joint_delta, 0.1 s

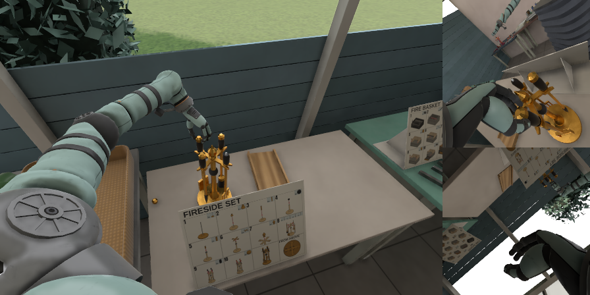R joints -15 65 4 109 -23 13 -12, 460 -438 437, 97 -26 -2, 26 96 -5, 16, tips 13 25 105, 20 54 105, 6 53 105. L joints 47 59 -37 53 140 -103 -56, 497 409 337, 0 0 -100, -13 99 0, 25, tips 14 -20 104, 20 -57 105, 5 -58 105. Torso joints 410. Base. Head 32 44. Camera 65 44 830, 61 38 -69, 53 -85 0

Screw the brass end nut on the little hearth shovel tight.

R499500500500500500500499t500500500i500500500m500500500 L410570522663392738662509t500504500i500495500m500496500 B500500500 E500500
